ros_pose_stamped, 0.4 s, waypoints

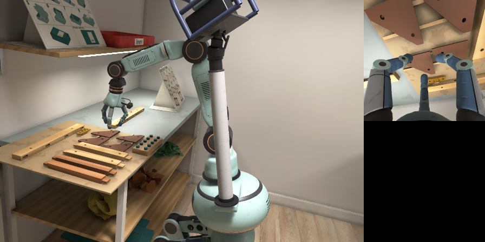R 461 29 84, 7 -1 -100, 72 70 5, 55, tips 0 -36 146, 31 18 146, -31 18 146. Base. Camera -146 1157 534, 23 -92 -31, -95 -28 12
pose: {position: {x: 0.4607, y: 0.0287, z: 0.0837}, orientation: {x: 0.390, y: 0.920, z: 0.011, w: 0.035}}
gripper: {position: 0.0553}
thumb: {thumb_x: 0.0000, thumb_y: -0.0359, thumb_z: 0.1464}
index: {index_x: 0.0306, index_y: 0.0176, index_z: 0.1464}
middle: {middle_x: -0.0312, middle_y: 0.0177, middle_z: 0.1463}
base: {forward: 0.0000, left: 0.0000, turn_left: 0.000}

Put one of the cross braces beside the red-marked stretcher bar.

pose: {position: {x: 0.4331, y: 0.1732, z: 0.0886}, orientation: {x: 0.442, y: 0.897, z: 0.012, w: 0.018}}
gripper: {position: 0.0554}
thumb: {thumb_x: 0.0000, thumb_y: -0.0365, thumb_z: 0.1465}
index: {index_x: 0.0309, index_y: 0.0178, index_z: 0.1465}
middle: {middle_x: -0.0307, middle_y: 0.0180, middle_z: 0.1464}
base: {forward: 0.0000, left: 0.0003, turn_left: 0.000}
